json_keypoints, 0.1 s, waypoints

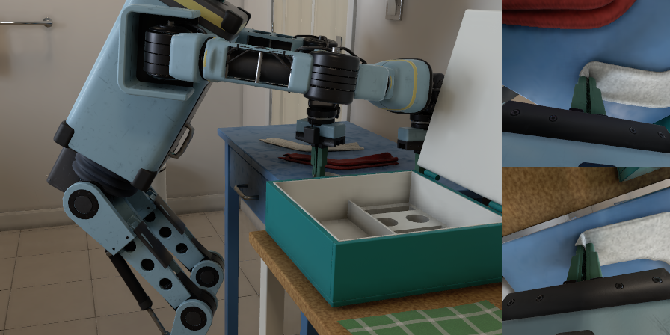R 627 -151 159, 2 -12 -99, -96 -27 1, 3. L 392 -103 158, 0 0 -100, 77 -64 0, 3. Base. Camera 303 -1465 559, -5 96 -28, 100 6 1
{"right": {"points": [624.5, -137.5, 278.0, 638.3, -148.2, 158.8, 616.1, -154.5, 159.0]}, "left": {"points": [393.0, -103.0, 278.1, 401.2, -110.7, 158.1, 383.7, -96.2, 158.2]}, "base": [0.0, 0.0, 0.000]}

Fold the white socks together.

{"right": {"points": [626.0, -137.2, 333.2, 638.5, -148.2, 213.9, 618.9, -153.7, 214.1]}, "left": {"points": [393.0, -103.0, 333.4, 402.2, -110.7, 213.3, 383.0, -94.9, 213.4]}, "base": [0.0, -0.4, -0.001]}
